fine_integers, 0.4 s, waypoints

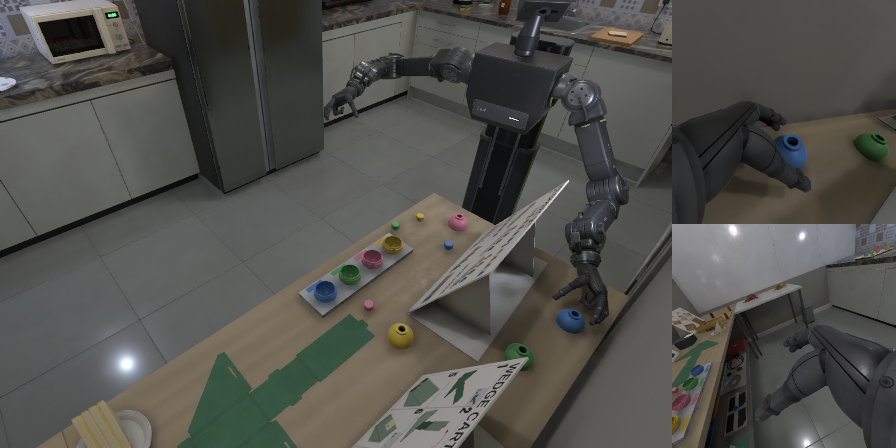R 506 -387 232, 59 60 -53, 71 -70 0, 81, tips 13 -11 103, 20 89 104, 5 90 105, -8 34 56, -18 33 50. L 630 461 40, 79 -18 -59, -22 -98 0, 77, tips 13 6 105, 20 -84 105, 5 -84 105, -8 -34 55, -18 -33 50. Base. Camera 1449 408 796, -58 -50 -65, -66 75 0
50616,-38720,23196,-22734,-9533,-12536,8060,1266,-1058,10322,1972,8897,10428,528,8961,10529,-810,3411,5603,-1803,3326,5011,62969,46133,4048,26954,-2950,13780,7736,1273,587,10458,2011,-8425,10531,545,-8394,10509,-831,-3377,5517,-1800,-3289,4980,0,0,0

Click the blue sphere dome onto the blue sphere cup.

50624,-38719,23195,-22721,-9529,-12538,8060,1252,-1034,10329,1975,8898,10428,530,8962,10528,-810,3415,5591,-1754,3256,5075,64209,46606,1775,27019,-2730,13839,5249,1282,-655,10477,2004,-7008,10545,543,-6980,10510,-836,-3376,5518,-1771,-3295,4932,0,29,-3
